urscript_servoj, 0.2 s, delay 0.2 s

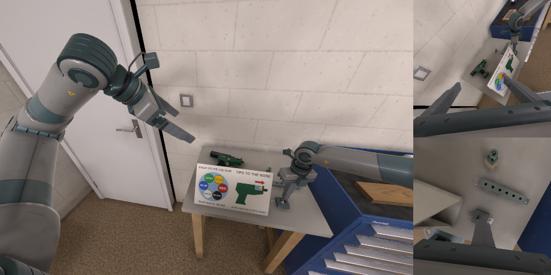R joints 92 38 -107 99 -91 75 40, 618 -210 56, 0 0 -100, 35 -94 0, 0. L joints 91 58 -44 138 -89 94 30, 500 225 420, 60 -32 -73, -67 -70 -25, 128. Torso joints 738. Base. Camera 140 27 633, 80 25 -55, 30 -96 0
servoj([1.6043, 0.6605, -1.8590, 1.7253, -1.5892, 1.3017, 0.7026]) # right
rq_move(255) # right
servoj([1.5845, 1.0168, -0.7696, 2.4047, -1.5515, 1.6413, 0.5149]) # left
rq_move(0) # left
set_torso([0.738])
set_base([0.000, 0.000, 0.0000])

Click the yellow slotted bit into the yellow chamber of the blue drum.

servoj([1.5845, 0.6567, -1.8642, 1.7152, -1.6035, 1.2859, 0.6987]) # right
servoj([1.5830, 1.0132, -0.7725, 2.4008, -1.5554, 1.6414, 0.5136]) # left
set_base([0.000, 0.000, 0.0002])
